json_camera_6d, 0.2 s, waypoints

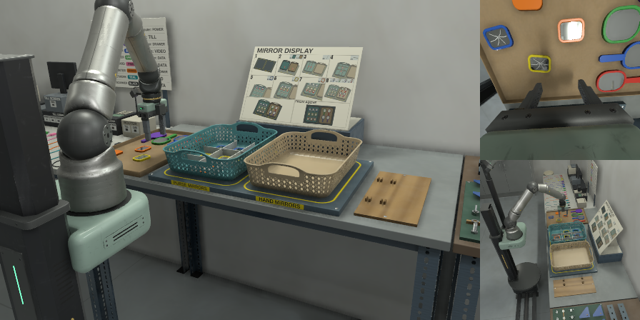R -307 -94 1532, 4 94 33, 48 -30 82, 72. Base. Camera 479, -4 -94 -33
{"arm": {"position": [-0.307, -0.094, 1.532], "rotation": [-0.875, -0.126, 0.467, 0.482, -0.304, 0.822], "gripper": 0.072}, "base": [0.000, 0.000, 0.000]}

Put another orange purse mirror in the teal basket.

{"arm": {"position": [-0.368, -0.087, 1.606], "rotation": [-0.876, -0.136, 0.462, 0.481, -0.307, 0.821], "gripper": 0.072}, "base": [0.000, -0.001, 0.000]}
